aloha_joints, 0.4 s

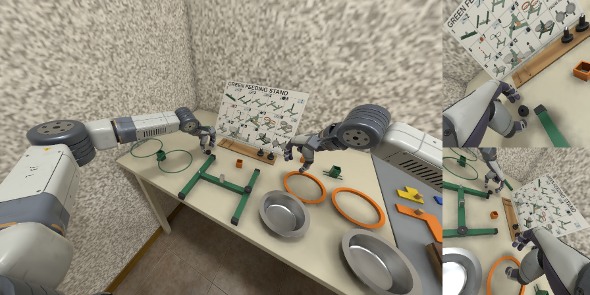R joints 84 48 -72 112 72 -73 30, 548 -130 993, 1 -3 -100, 83 56 -1, 45, tips 15 17 124, 24 77 125, 6 77 125, -10 40 66, -22 39 60. L joints 91 45 -99 85 73 -49 32, 677 224 890, 0 0 -100, -96 27 0, 45, tips 15 -17 124, 24 -77 125, 6 -77 125, -10 -40 66, -21 -39 59. Torso joints 630. Base. Head 14 39. Camera 133 21 1353, 76 19 -62, 24 -97 0
[1.584, 0.787, -1.725, 1.475, 1.270, -0.854, 0.552, 0.47, 0.015, -0.017, 0.124, 0.024, -0.077, 0.125, 0.006, -0.077, 0.125, -0.010, -0.040, 0.066, -0.021, -0.039, 0.059, 1.468, 0.832, -1.260, 1.949, 1.259, -1.270, 0.516, 0.47, 0.015, 0.017, 0.124, 0.024, 0.077, 0.125, 0.006, 0.077, 0.125, -0.010, 0.040, 0.066, -0.022, 0.039, 0.060, 0.630, 0.000, 0.000, 0.000, 0.246, 0.675]

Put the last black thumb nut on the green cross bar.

[1.560, 0.777, -1.762, 1.463, 1.242, -0.801, 0.577, 0.47, 0.015, -0.017, 0.124, 0.024, -0.077, 0.125, 0.006, -0.077, 0.125, -0.010, -0.040, 0.065, -0.021, -0.039, 0.059, 1.469, 0.832, -1.259, 1.949, 1.260, -1.270, 0.515, 0.48, 0.015, 0.017, 0.124, 0.023, 0.078, 0.125, 0.006, 0.077, 0.125, -0.010, 0.040, 0.066, -0.021, 0.039, 0.059, 0.630, 0.000, 0.000, 0.000, 0.245, 0.675]
